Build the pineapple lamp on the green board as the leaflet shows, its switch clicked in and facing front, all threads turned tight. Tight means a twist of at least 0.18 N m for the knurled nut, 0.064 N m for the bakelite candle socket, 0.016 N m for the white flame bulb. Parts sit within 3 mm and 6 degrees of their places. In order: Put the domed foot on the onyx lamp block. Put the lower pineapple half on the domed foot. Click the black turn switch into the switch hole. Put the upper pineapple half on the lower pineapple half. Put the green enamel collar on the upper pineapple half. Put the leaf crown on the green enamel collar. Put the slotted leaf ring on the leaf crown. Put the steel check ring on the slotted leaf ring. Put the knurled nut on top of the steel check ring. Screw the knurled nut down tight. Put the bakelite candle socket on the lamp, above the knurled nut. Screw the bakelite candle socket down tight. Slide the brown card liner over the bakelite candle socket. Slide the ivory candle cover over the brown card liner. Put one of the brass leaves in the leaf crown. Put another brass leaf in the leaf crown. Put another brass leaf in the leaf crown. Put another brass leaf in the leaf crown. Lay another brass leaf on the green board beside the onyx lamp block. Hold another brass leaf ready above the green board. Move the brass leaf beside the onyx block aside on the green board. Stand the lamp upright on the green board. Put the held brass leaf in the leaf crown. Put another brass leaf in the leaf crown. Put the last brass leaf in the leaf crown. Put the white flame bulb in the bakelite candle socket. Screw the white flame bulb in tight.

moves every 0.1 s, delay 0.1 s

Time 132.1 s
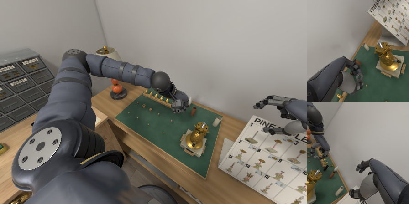C545 R591569308495586550492450586058t515510625i524583625m507584625r490540566l478539559e629569195 L535602343500600500408500460021t514471624i524435625m506435625r490457556l478458551e434542351

L536472462
L533478466
L528486471t501494499m500504499e543484498
L519498480
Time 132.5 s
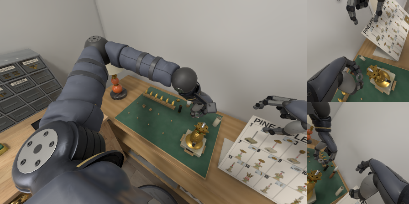C545 R591569308495586550492450586058t515510625i524583625m507584625r490540566l478539559e628569195 L551590327500600500408500460021t514471624i524435625m506435625r490457556l478458551e456534354

L511510488
L504514495
L501512499
L500507500
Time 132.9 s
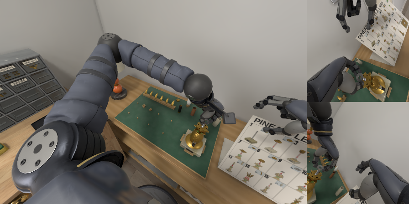C545 R591569308495586550492450586058t515510625i524583625m507584625r490540566l478539559e628569195 L556592320500600500408500460021t515471624i524435625m506436625r490457556l478458551e466532354

hold
hold
hold
hold
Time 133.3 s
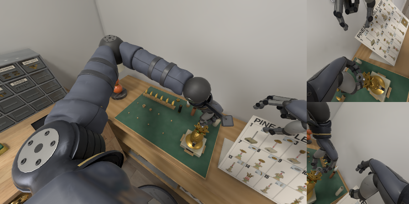C545 R591569308495586550492449586058t515510625i524583625m507584625r490540566l478539559e629569195 L557594320500600500408500460021t515471624i524435625m506436625r490457556l478458551e466534354

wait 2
L499500500501500500500
L499501501502500499500
L499503502
L500505501
